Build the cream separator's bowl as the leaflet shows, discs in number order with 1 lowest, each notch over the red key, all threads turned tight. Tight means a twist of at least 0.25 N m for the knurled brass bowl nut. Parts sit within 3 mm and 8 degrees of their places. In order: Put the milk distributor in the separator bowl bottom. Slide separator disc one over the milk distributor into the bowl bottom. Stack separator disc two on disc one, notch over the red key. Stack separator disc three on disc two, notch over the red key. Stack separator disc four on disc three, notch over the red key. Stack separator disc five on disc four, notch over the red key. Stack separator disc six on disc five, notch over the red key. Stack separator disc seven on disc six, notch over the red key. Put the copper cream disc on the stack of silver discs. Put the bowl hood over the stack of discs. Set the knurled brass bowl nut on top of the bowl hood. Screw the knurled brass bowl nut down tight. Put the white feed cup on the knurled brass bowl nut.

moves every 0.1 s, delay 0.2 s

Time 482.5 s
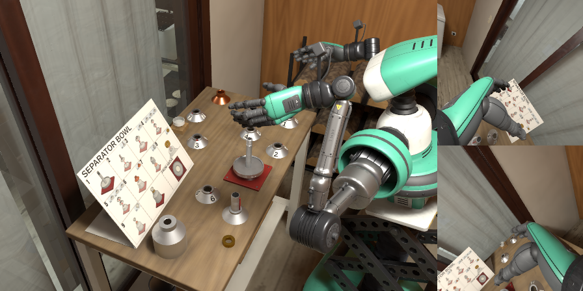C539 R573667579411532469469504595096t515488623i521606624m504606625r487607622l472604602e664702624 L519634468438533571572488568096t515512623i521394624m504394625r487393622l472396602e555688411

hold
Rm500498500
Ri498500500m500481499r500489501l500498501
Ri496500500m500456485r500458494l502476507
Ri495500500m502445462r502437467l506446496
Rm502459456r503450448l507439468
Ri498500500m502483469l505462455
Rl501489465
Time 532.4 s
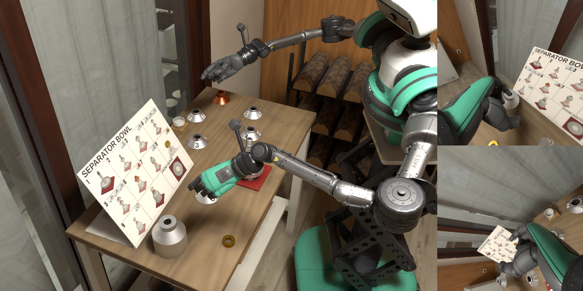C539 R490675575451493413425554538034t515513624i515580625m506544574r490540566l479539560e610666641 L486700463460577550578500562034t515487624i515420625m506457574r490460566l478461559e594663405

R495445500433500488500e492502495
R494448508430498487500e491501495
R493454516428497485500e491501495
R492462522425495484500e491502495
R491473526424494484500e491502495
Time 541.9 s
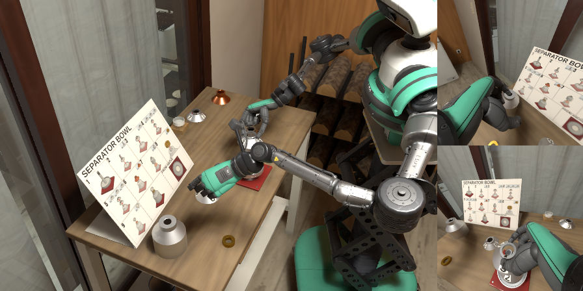C539 R524712534474575440408500539024t515520624i515573625m506544565r490542558l479541553e601681629 L486700463460577550578500562034t515487624i515420625m506457574r490460566l478461559e594663405

Rt501506499i501494499m500501499r500501499l500500499
Rt501505500i501495500l501500500
R500501500m500500501r500500501
R499509500l500500501
R498518500501501500500
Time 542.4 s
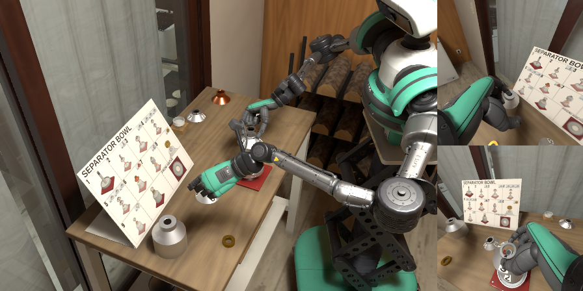C539 R524712534474575440408500539024t515520624i515573625m506545565r490542558l479541553e601681629 L486700463460577550578500562034t515487624i515420625m506457574r490460566l478461559e594663405

R498524500
R500525500
R501520501
R501514501e501502499
R500512500
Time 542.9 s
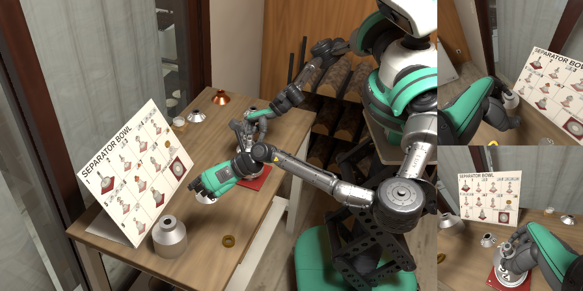C539 R524722534474576440408500540024t515520625i515573626m506544567r490542559l478541554e602685627 L486700463460577550578500562034t515487624i515420625m506457574r490460566l478461559e594663405

R500514500
R500519500
R500522500
R501518500
R501511500
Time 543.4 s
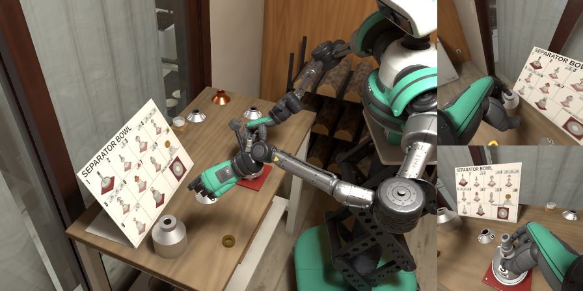C539 R524731534474576440408499540024t515520625i515573626m506544567r490542559l478541554e604687626 L486700463460577550578500562034t515487624i515420625m506457574r490460566l478461559e594663405

hold
R500501500
Rt499505499
hold
Rt499506499i500494499
Rt499508499i500493499m500500499r500500499
Rt500506499i501494499l500500499
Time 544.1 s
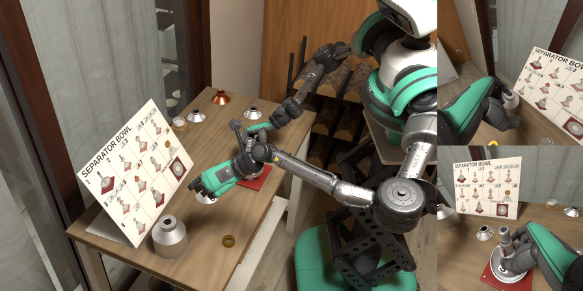C539 R524735534474576440408499540024t516520624i515573626m506544567r490542559l478541554e605690625 L486700463460577550578500562034t515487624i515420625m506457574r490460566l478461559e594663405

Rt500502500i500498500l500500499
Rt500499500i500501500m500500501r500500501l500500501
Rt500498500i500502500m500500501r500500501l500500501
Rt500498500i500502500
Rt500498500i500503500
Rt499494500i500506500m500500501r500500501
Rt499492500i500507500m500499504r500499503l500500502
Rt500495500m500500505r500499505l500500503
Rt500498500m500500505l500500502
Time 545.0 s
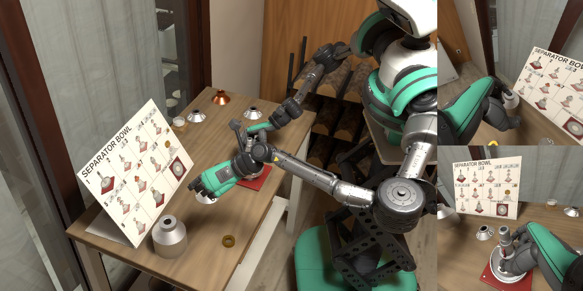C539 R524735534474576440408499540030t516516625i515577626m506544567r490542560l478541554e605690625 L486700463460577550578500562034t515487624i515420625m506457574r490460566l478461559e594663405

Rr500499503l500500502
Rm500500502r500500502
R500498501l501498503
R503492506m500500501r500500501
R506485512l501500501
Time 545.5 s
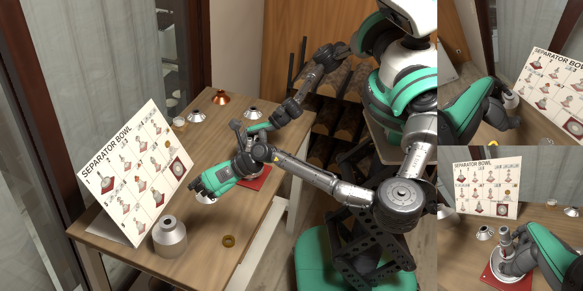C539 R524735534474576440408499540037t515511625i515582626m506544573r490540565l478541557e605690625 L486700463460577550578500562034t515487624i515420625m506457574r490460566l478461559e594663405

R508477523l500500501e509479522
R509474533e514471528
R508480543501500499500e521467530
R506490548e525466528
R505498551501500499500
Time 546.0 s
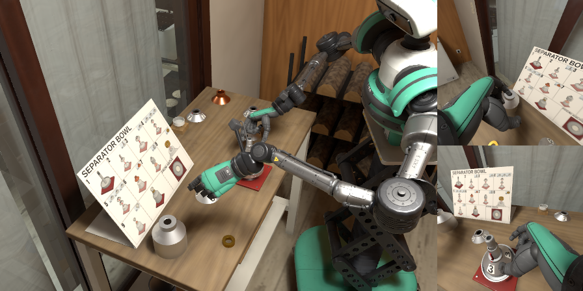C539 R527726546474576441408499540037t515511625i515582626m506544574r490540566l478539560e609681633 L486700463460577550578500562034t515487624i515420625m506457574r490460566l478461559e594663405

R504503552
R504506552501501499500
R504510551502501499500
R504515550
R504520548501500499500
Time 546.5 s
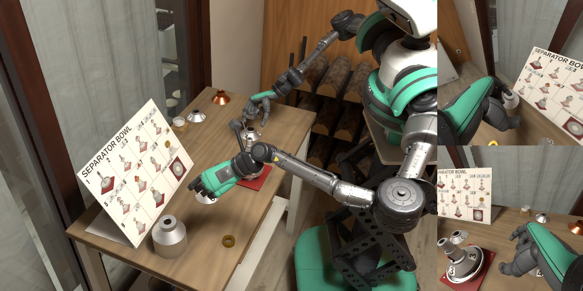C539 R530726573474578443409500541037t515511625i515582626m506544574r490540566l478539560e623664646 L486700463460577550578500562034t515487624i515420625m506457574r490460566l478461559e594663405

R504524543501500499500
R504525537
R503521527501501499500
R501514517
R501507508501500500500
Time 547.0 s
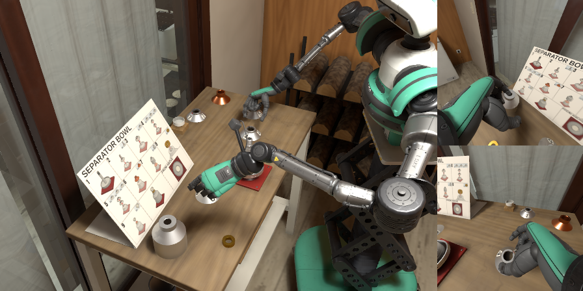C539 R532738597475579444409500541037t515511625i515582626m506544574r490540566l478539560e630657648 L486700463460577550578500562034t515487624i515420625m506457574r490460566l478461559e594663405

hold
R500500500
hold
hold
R497507495t500502500i500498500
R495514490l501500499
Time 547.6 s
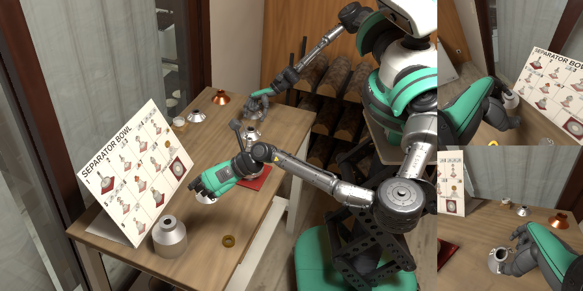C539 R532741600475580445409500541037t515511625i515582626m506544574r490540566l478539560e630658648 L486700463460577550578500562034t515487624i515420625m506457574r490460566l478461559e594663405

R494518488t500507499i500493499m500500498r500500498l501500498
R494519489t500503500i500498500m500500501r499500500l501500500
R496517493t500504500i500496500m500499500
R499513497t500499500i500501500m500500501r500500501l500500501
R500507499e497502499
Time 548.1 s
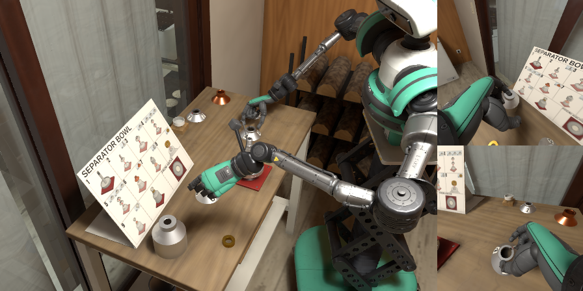C539 R529748595476580445409500541030t515516624i515577625m506544573r490540565l479539559e627665646 L486700463460577550578500562034t515487624i515420625m506457574r490460566l478461559e594663405

hold
hold
hold
Rt500505500i500495500
hold
hold
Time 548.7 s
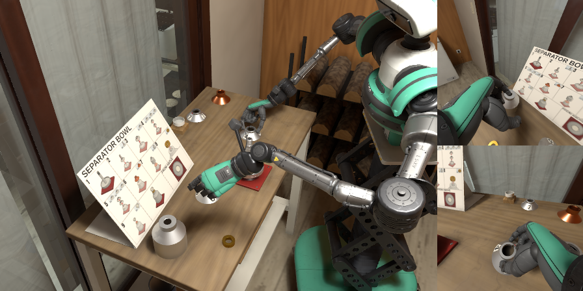C539 R529751594475580445409500541031t515515624i515578625m506544574r490540566l479539560e625668645 L486700463460577550578500562034t515487624i515420625m506457574r490460566l478461559e594663405

hold
Rt500506499i501494499m500500498r500500498l500500498
Rm500500497r500500497l500500497
Rt499507499i500493499m500500497r500500497
R500499500m500500497r500500497l501500497
R500498500m500500497l501501498
R500498500t500507499m500500497r500501498
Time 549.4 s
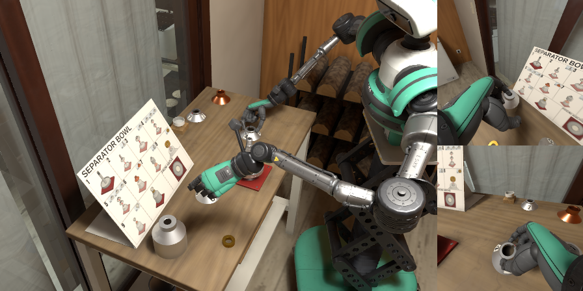C539 R529751594475580445409500541025t516519624i516574625m506544572r490540563l479539557e626668645 L486700463460577550578500562034t515487624i515420625m506457574r490460566l478461559e594663405

R500497500500501500500t501508499i501493499r500501498l500501499
R500494500500503500500t501509499i501492499m500500498l500501498
R501493500500507500500t501509499i501490499m500500497r500501498
R502496499500512500500t501511498i501489498r500501498l500501498
R502499499501516500500t501507499i501492499m500501497r499501497l500501498
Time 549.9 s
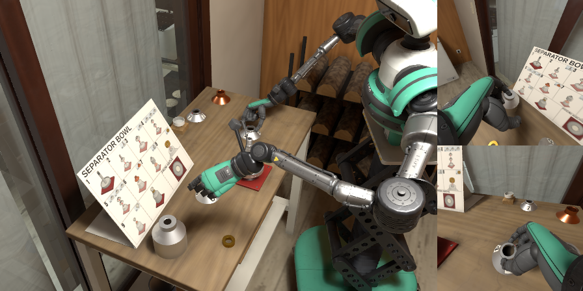C539 R529750594474580446410500543023t515520624i515573625m506544568r490541560l479540554e626667645 L486700463460577550578500562034t515487624i515420625m506457574r490460566l478461559e594663405

R501500499501518500500t501509499i501491499
R501499498500518500500t501510498i501490498m500501498
R501499498500519500500t501511498i501489498r500501499l500500499
R501500498500519501500r500501499
R502500498500519500500
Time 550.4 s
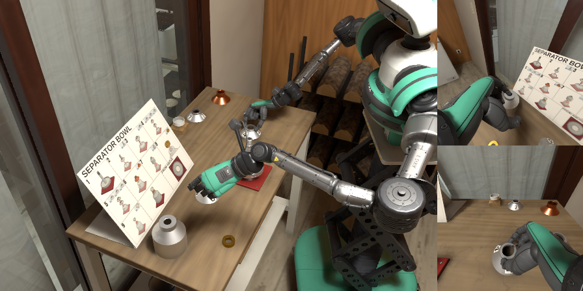C539 R529749594460580455425500567023t515521624i515573625m506545564r490542557l478542552e627671644 L486700463460577550578500562034t515487624i515420625m506457574r490460566l478461559e594663405

R501499498500519500500
R501500498500519500500
R501501498501519500500
R500500498501519500500e489519485
R500500498500519500500
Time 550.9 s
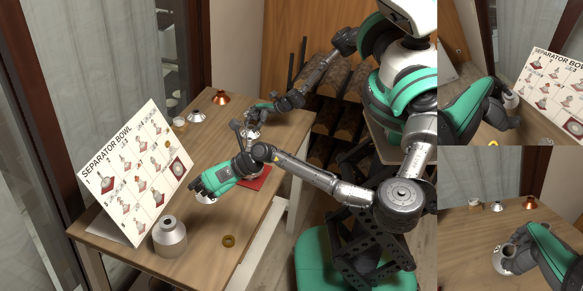C539 R529749594446580474457500590023t515521624i515572625m506545563r490543556l478542551e624683638 L486700463460577550578500562034t515487624i515420625m506457574r490460566l478461559e594663405

R500499498500519500500
R501500498500519500500
R500499498500519500500
R500500498501516500500
R499500499501513500500
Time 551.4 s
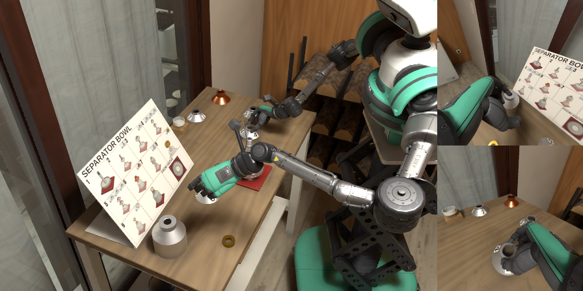C539 R529749594440580494491500600023t515521624i515572625m506545563r490543556l478542551e618693628 L486700463460577550578500562034t515487624i515420625m506457574r490460566l478461559e594663405

R500502499500508500500
R500506500
R501507500500501500500
hold
hold
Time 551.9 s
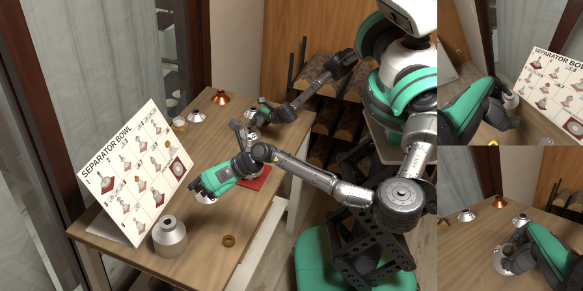C539 R529750594440580504507500600023t515521624i515572625m506545563r490543556l478542551e616697623 L486700463460577550578500562034t515487624i515420625m506457574r490460566l478461559e594663405

hold
hold
Rt501506499i500495499
Rt499500500i499500500
Rt500499500i500501500
Rt500498500i500501500
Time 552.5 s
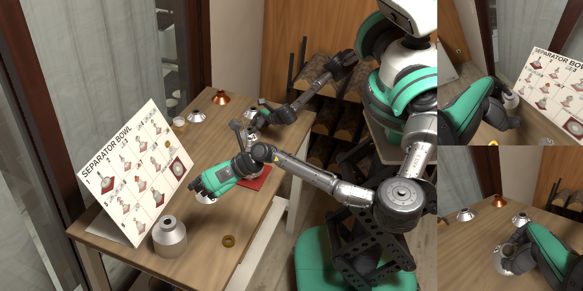C539 R529751594440580505508500600023t515521624i515572625m506545563r490543556l478542551e616697623 L486700463460577550578500562034t515487624i515420625m506457574r490460566l478461559e594663405

Rt500498500i501502500
Rt500497500i500503500
Rt500492500i500509500m500499504r500499502l501498502
Ri500507500m500500506r500498506l501497503
Rt500496500m500500506r500500505l500499504
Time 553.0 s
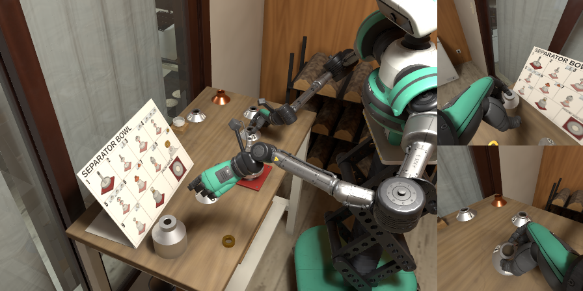C539 R529751594440580505508500600028t515517624i515576625m506545563r490543556l478542551e616697623 L486700463460577550578500562034t515487624i515420625m506457574r490460566l478461559e594663405

Rm500500506r500499503l500499503
Rm500499505r500500502
Rm500499504r500500502l500500502
R503495500r500500502l501500502
R509486500r500500502e507500504
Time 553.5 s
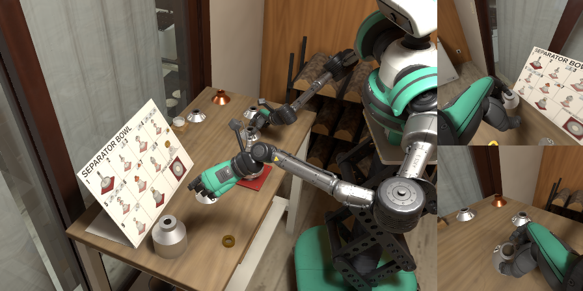C539 R529751594440580505508500600037t515511624i515582625m506544572r490541562l478539556e616697623 L486700463460577550578500562034t515487624i515420625m506457574r490460566l478461559e594663405

R514479500501497500500r500500502l501500502e512497509
R516475501501493500500r500500502
R512478502500488499500r500499501
R506487503500484499500r500499501l500500501
R500494503500482499500
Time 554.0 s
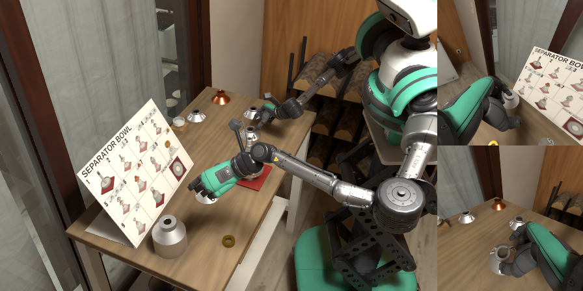C539 R534743594440580502503499600037t515511624i515582625m506543574r490541565l479539559e621695627 L486700463460577550578500562034t515487624i515420625m506457574r490460566l478461559e594663405

R497498503500482498500
R496498503500482498500
R496499503500481499500
R497499503500481499500
R497499503500482499500
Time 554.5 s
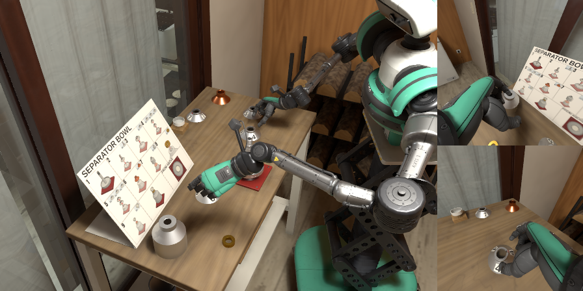C539 R535739595445582482468499595037t515511624i515582625m506543574r490540566l479539559e627680640 L486700463460577550578500562034t515487624i515420625m506457574r490460566l478461559e594663405

R497498504500482499500
R496499504501481498500
R496499503501481498500
R496499503500482499500
R496499503500482499500
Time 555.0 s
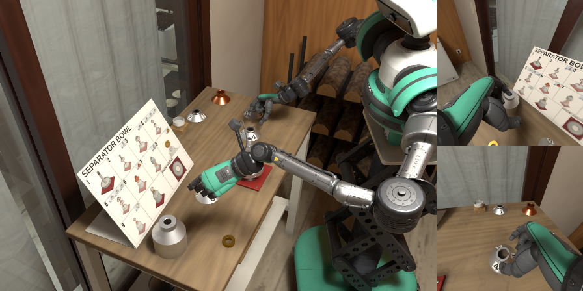C539 R533739596455583467440499580037t515511624i515582625m506543574r490540566l479539559e630670645 L486700463460577550578500562034t515487624i515420625m506457574r490460566l478461559e594663405

R495499503501482499500
R495499503501482499500
R496500503501481499500
R496500502501481500500
R496500502501482500500
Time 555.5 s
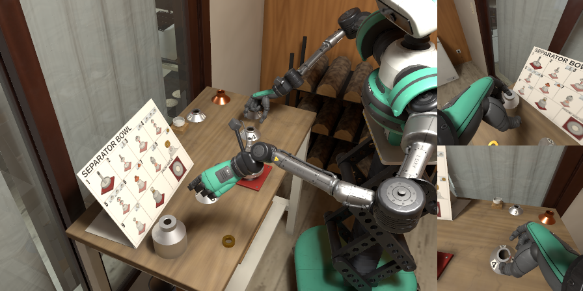C539 R532739596471585456417500555037t515511624i515582625m506543574r490540566l479539559e630662647 L486700463460577550578500562034t515487624i515420625m506457574r490460566l478461559e594663405

R496500503501482499500
R496500503501482499500
R495500502501483500500
R496500501501483500500
R496500501501483500500
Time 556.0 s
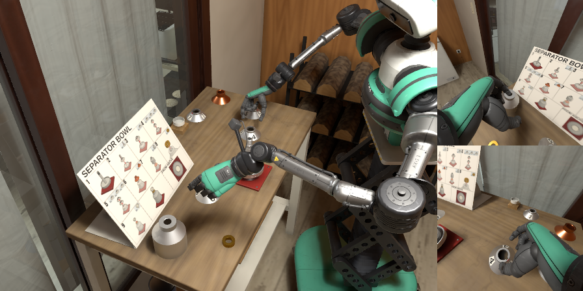C539 R530739598488586450403500524037t515511624i515582625m506543574r490540566l479539559e628659648 L486700463460577550578500562034t515487624i515420625m506457574r490460566l478461559e594663405

R496501501501482500500e488504497
R497501500501482500500
R496500500501482500500
R497501500501483500500
R497500500501487501500
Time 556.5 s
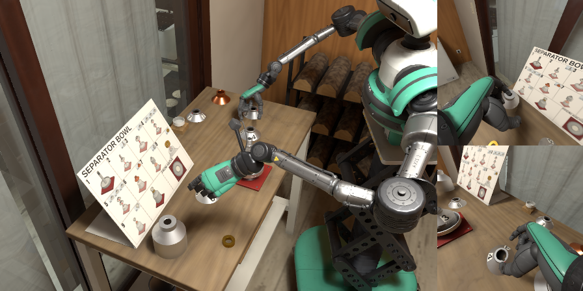C539 R528739598504587451400500493037t515511624i515582625m506543574r490540566l479539559e623661646 L486699463460577550578500562034t515487624i515420625m506457574r490460566l478461559e594663405

R499500500501492501500
R500500500500496500500
hold
hold
hold
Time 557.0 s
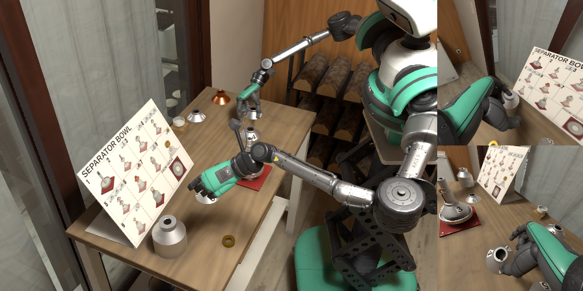C539 R527740599513588454404500473037t515511624i515582625m506543574r490540566l479539559e619665644 L486700463460577550578500562034t515487624i515420625m506457574r490460566l478461559e594663405

hold
R502508496t500503500i499497500
R503516492t500504500i500496500
R503520490t500508500i500492500m500500498r500500498l500501498
R502519491501501500500t500501500i500499500m500500501r500500499l501500500
R502517494m500500501r500500501l500500501
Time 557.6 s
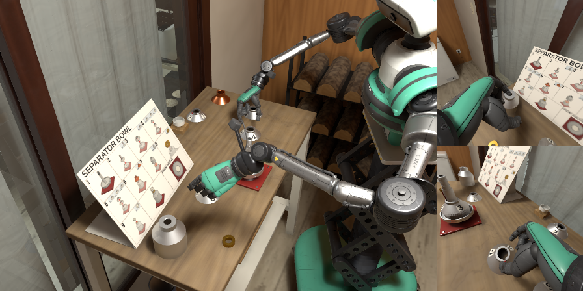C539 R528743597513587453404500472033t515513624i515580625m506543574r490540566l479539559e618667644 L486700463460577550578500562034t515487624i515420625m506457574r490460566l478461559e594663405

R501513498r500500501
R501507499t500499500
R500502500
hold
hold
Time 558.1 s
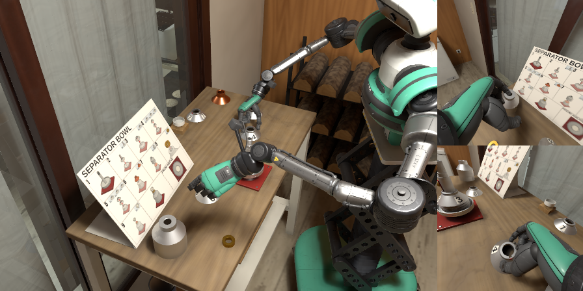C539 R529751594513588454404500473032t515515624i515579625m506543574r490540566l478539560e617671642 L486700463460577550578500562034t515487624i515420625m506457574r490460566l478461559e594663405

Rt500503500i500497500
Rt500505500i500495500
Rt500505500i500495500
Rt500501500i500499500
Rt500505499i500495499m500500499r500500499l501500499
Rt500507499i501493499m500500497r500500497l501500497
Rt500507499i501492499
R500499500t500507499m500500497r500500497l500500497
R500499500i500493499m500500497r500500497
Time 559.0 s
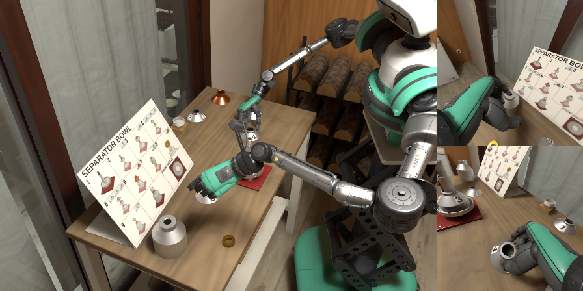C539 R528751594513588454404500473026t515519624i515575625m506543572r490540564l479539558e617671642 L486700463460577550578500562034t515487624i515420625m506457574r490460566l478461559e594663405

R500499500t500507499m500500497l500501498
R500497500i500493499m500500497r500501498
R500490500
R500482498500501500500t501507499i501493499r500501499l500500499
R500476491500505500500t501508499i501493499m500501498r500501498l500501498
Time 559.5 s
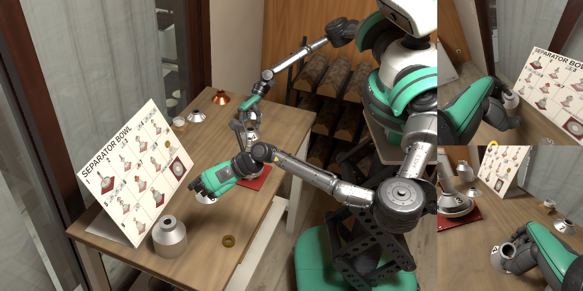C539 R528750594513588454404500473023t515520624i515573625m506544568r490541561l479540555e617670642 L486700463460577550578500562034t515487624i515420625m506457574r490460566l478461559e594663405

R500474485500509500500t501507499i501494499
R499474480500512500500t501508499i501493499m500501498r500501498l500501498
R499475476500514499500t500509499i501491499m500500498r499501498
R499474474499516499500t500510498i501490498m500500498
R499473473499517500500t500511498i501489498r500501498l500500499
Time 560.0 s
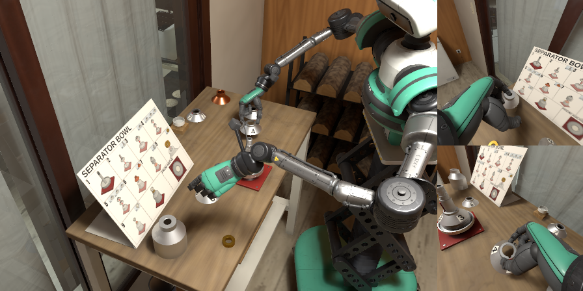C539 R528736586505588453401501490023t515521624i515573625m506545565r490542558l478541552e620662646 L486700463460577550578500562034t515487624i515420625m506457574r490460566l478461559e594663405

R499472473500517500500t501511498m500501499
R499472472500518500500
R498472471500518500500m500500499
R498472471500518500500
R498472471500518500500
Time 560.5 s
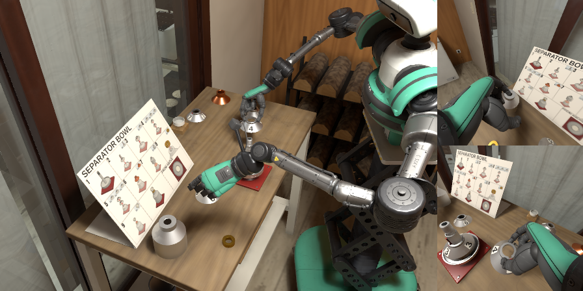C539 R527723573492588453402501519023t515521624i515572625m506545563r490543556l478541551e620662645 L486700463460577550578500562034t515487624i515420625m506457574r490460566l478461559e594663405

R498472471500518500500
R498474470500518500500e466519479
R498478469500518500500e461519473
R498482467501518500500
R498486465501518500500
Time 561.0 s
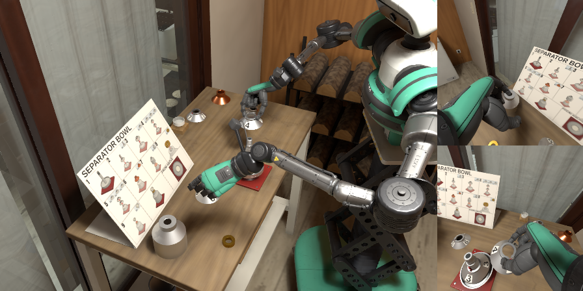C539 R526708557476588458413501550023t515521624i515572625m506545563r490543556l478541551e607670638 L486700463460577550578500562034t515487624i515420625m506457574r490460566l478461559e594663405

R499493464500518499500
R499500464500517499500
R499508469501517500500
R500515477501516500500e482512461
R501518486500513500500t501507499i501493499e491509473
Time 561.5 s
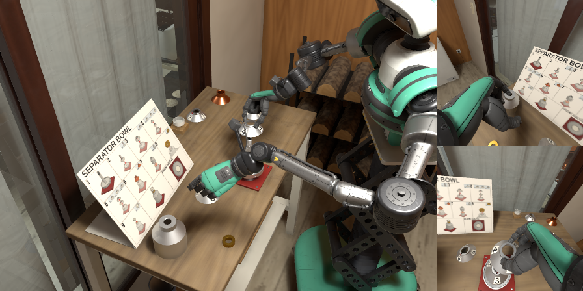C539 R525704539464588468434501575023t515521624i515572625m506545563r490543556l478541551e587681616 L486700463460577550578500562034t515487624i515420625m506457574r490460566l478461559e594663405

R501516495500509500500t500504500i500496500m500500501r500500501
R501511500500505500500m500500503r500499502l501500501
R500504500500502500500m500499503l501499502
R500500500r500499502
hold
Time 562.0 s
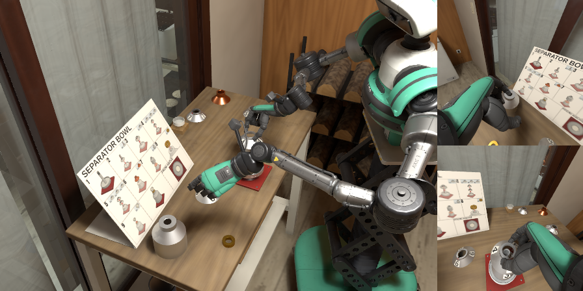C539 R525712534459588475449500586024t515520625i515573626m506545565r490542557l478541552e583687603 L486700463460577550578500562034t515487624i515420625m506457574r490460566l478461559e594663405

hold
hold
R499507500500499500500
R498516500501498501500
R499523500
R500524500
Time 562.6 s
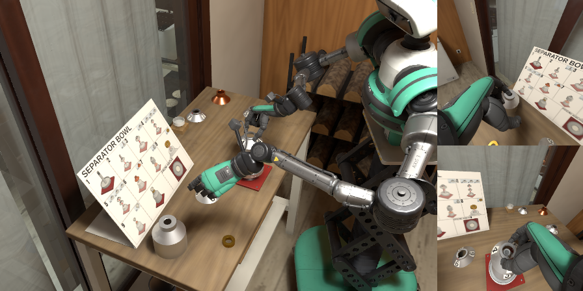C539 R524713534459588475449500586023t515520625i515573626m506544566r490542559l479540553e583687603 L486700463460577550578500562034t515487624i515420625m506457574r490460566l478461559e594663405

R501520500
R500514500e502501501
R500511500
R500511500
R501515500
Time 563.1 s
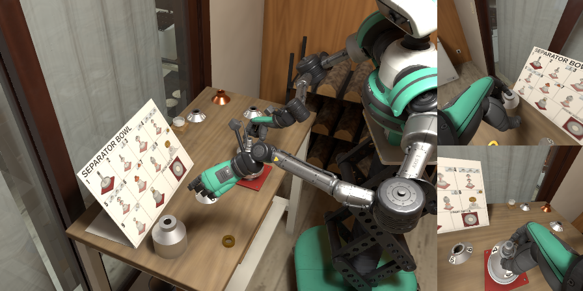C539 R524724534459588475448499585023t515520625i515573626m506544566r490542559l479540553e585690603 L486700463460577550578500562034t515487624i515420625m506457574r490460566l478461559e594663405

R500518500
R501515500
R501510500
hold
R500501501
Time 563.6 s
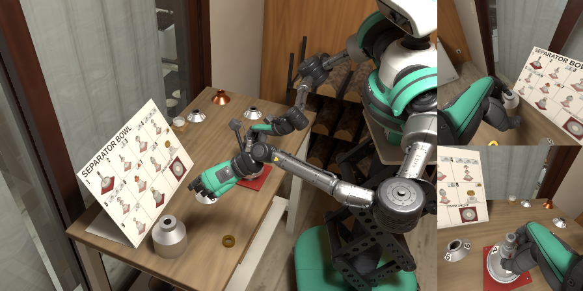C539 R524732534459588475448499585023t515520625i515573626m506544566r490542559l479540553e587692603 L486700463460577550578500562034t515487624i515420625m506457574r490460566l478461559e594663405

Rt500506499i501494499m500500501
Rt500505499i501496499
Rt500506499i501495499
Rt500508499i501494499m500500499r499500499
R500500500t500507499i501495499
Rt500502500i500498500m500500499r500501500
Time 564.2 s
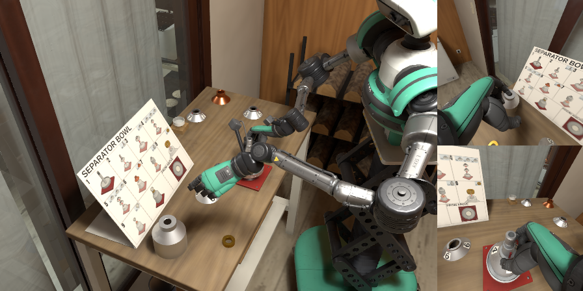C539 R524733534459588475448499585023t516520625i515572625m506544566r490542559l479540553e588692603 L486700463460577550578500562034t515487624i515420625m506457574r490460566l478461559e594663405

Rt500499500i500501500m500500501r501500500
Rt500498500i500502500
Rt500498500i500502500
Rt500497500i500503500
Rt500494500i500506500m500500501r500500501l500500501
Rt500493500i500507500m500500504r499500502
Rm500500505l500500502
